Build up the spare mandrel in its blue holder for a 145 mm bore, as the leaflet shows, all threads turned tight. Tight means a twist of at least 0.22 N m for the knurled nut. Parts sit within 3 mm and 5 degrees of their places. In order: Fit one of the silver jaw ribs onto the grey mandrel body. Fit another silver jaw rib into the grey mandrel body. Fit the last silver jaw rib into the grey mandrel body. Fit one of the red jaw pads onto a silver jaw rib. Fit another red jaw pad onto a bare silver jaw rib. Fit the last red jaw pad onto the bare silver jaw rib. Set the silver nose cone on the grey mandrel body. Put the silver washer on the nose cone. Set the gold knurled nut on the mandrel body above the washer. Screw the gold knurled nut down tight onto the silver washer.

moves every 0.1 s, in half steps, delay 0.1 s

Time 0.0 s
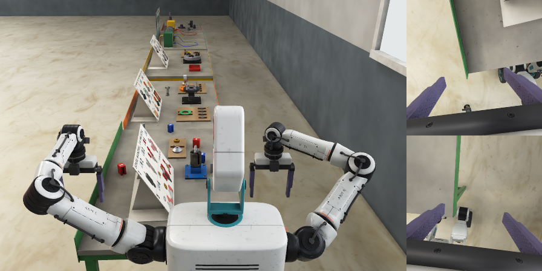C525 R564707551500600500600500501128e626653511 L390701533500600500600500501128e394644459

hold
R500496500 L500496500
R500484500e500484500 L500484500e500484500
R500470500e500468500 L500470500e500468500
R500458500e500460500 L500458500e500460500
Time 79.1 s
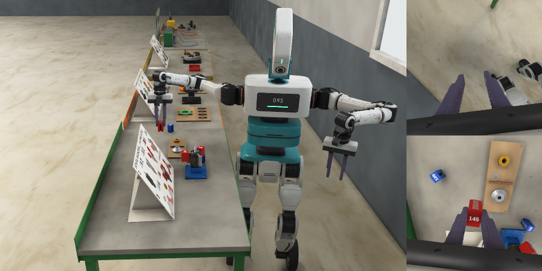C525 R442708723499599483600500496027e495665783 L640714599500600500411500546043e703655640

B437503457
B440503458
R502498499 B444502461
B451501466
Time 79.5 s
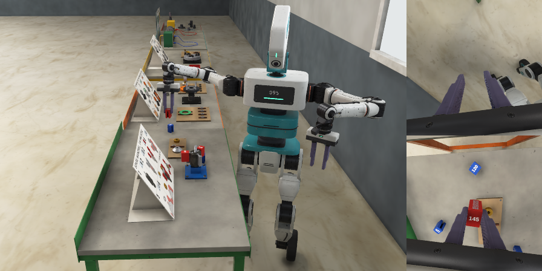C525 R449708772497598482598500482027e510666823 L629714621500600500418500557043e696655654

B460501472
L502502499 B471501479
R500498496 B482501487
R499500494
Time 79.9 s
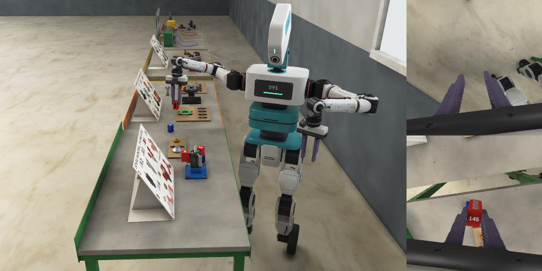C525 R457708803495598483596500474027e523666848 L623713637500600500423500564043e693655664

L501502497
hold
hold
hold
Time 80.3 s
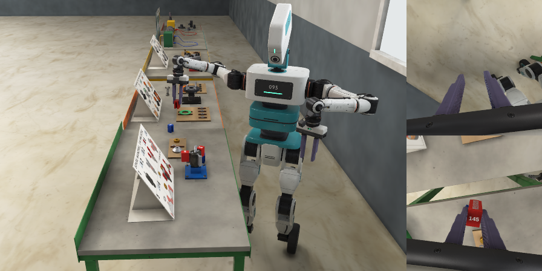C525 R458708804495598483596500473027e524665850 L623714638500600500424500565043e693655664

hold
R500498500
hold
hold
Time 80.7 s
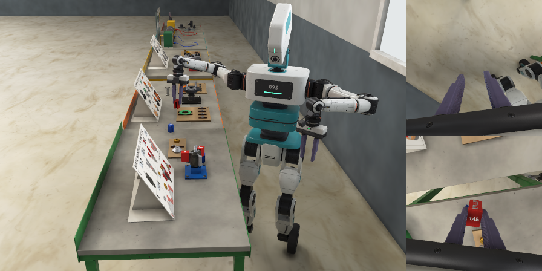C525 R458708805495598483596500473027e524665850 L623714638500600500424500565043e693655664

hold
R504498486500504500500
R508496468502508499500
R513490443501516497500
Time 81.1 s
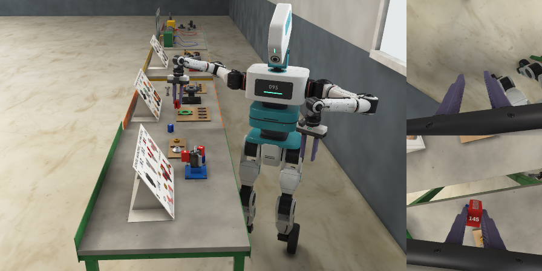C525 R459707803495598483596500471027e524665850 L623714638500600500424500565043e693655664

R520486419503526496500
R526486400503534496500e448478480
R529486389502542495500e432480471
R529484385502548495500e421472459
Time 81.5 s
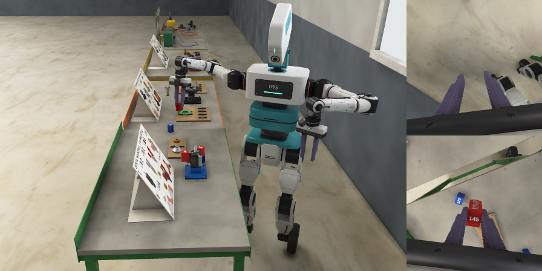C525 R464705784494599487587499451027e516661848 L623714638500600500424500565043e693655664

R529484385503550494500e410472446
R530482384502554495500
R529482385503558496500
R529484385504558498500
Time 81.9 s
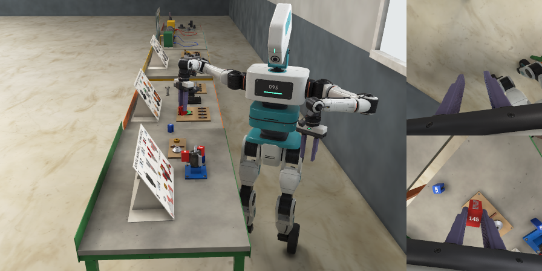C525 R470701758494600492561498421027e496655836 L623714638500600500424500565043e693655664

R529484385504560498500
R530484384502562499500
R528484387502560499500
R523488408502550499500
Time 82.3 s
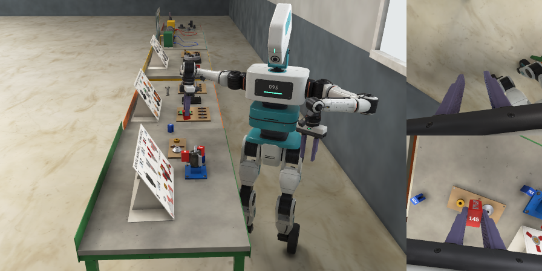C525 R477697733493600499520500402027e475656808 L623714638500600500424500565043e693655664

R518490429501540502500e477510403 Le498500501
R517490439501534502500
R519488433501534502500
R522488411502544504500e501462404 Le501500502
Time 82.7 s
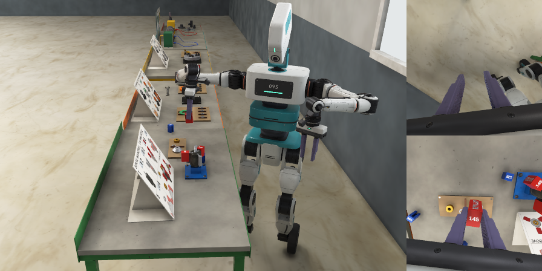C525 R481695717493600503489502401027e469659783 L623714638500600500424500565043e693655664

R527484390502554504500e511444385
R530482384503556505500e522438386
R531484385501554506500e537426391
R530484384499552507500e551424397
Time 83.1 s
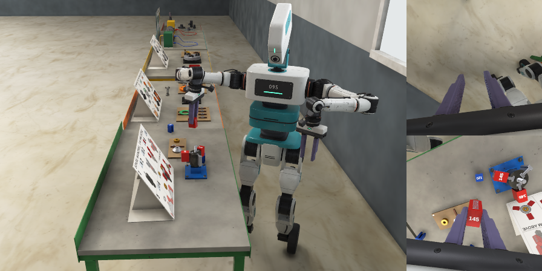C525 R487692693492599509451504413027e471648759 L623714638500600500424500565043e693655664

R530484384499548507500e568424395
R530488384501544506500e583440392
R529500385498540505500e585476393
R527532394497530504500
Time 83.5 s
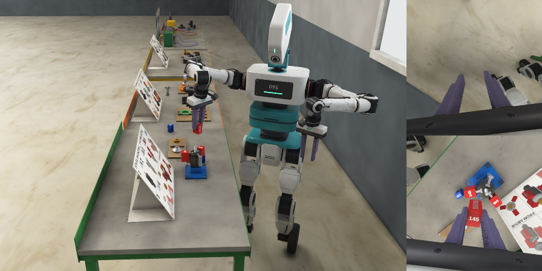C525 R493689668491599514423502436027e486633735 L623714638500600500424500565043e693655664

R523566412499518503500
R515586444498508501500
R508586473
R502566492
